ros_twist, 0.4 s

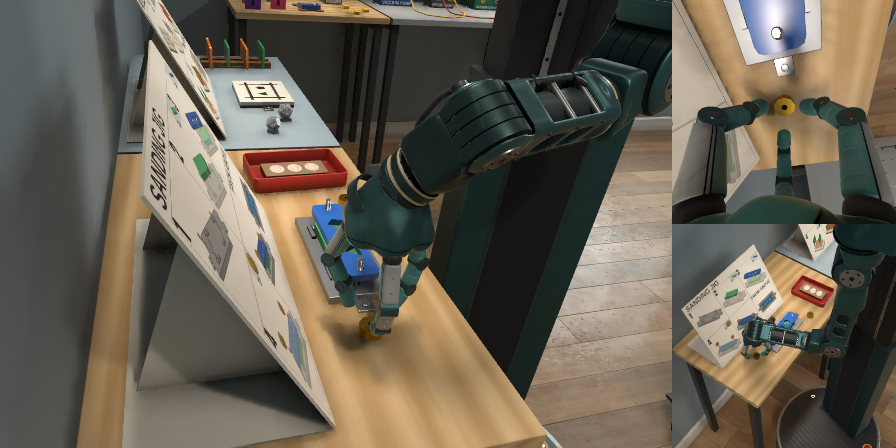R 203 -288 47, 0 0 -100, 47 88 0, 43, tips 0 -30 152, 26 15 153, -26 15 153. Base. Camera 673 -388 432, -86 8 -51, 5 100 9

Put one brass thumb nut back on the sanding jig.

twist: {linear: {x: 0.001, y: 0.003, z: -0.047}, angular: {x: 0.00, y: 0.00, z: 0.02}}
gripper: {position: 0.037}
thumb: {thumb_x: 0.000, thumb_y: 0.011, thumb_z: 0.000}
index: {index_x: -0.011, index_y: -0.007, index_z: 0.000}
middle: {middle_x: 0.010, middle_y: -0.008, middle_z: 0.000}
cmd_vel: {linear: {x: 0.000, y: 0.000}, angular: {z: 0.000}}
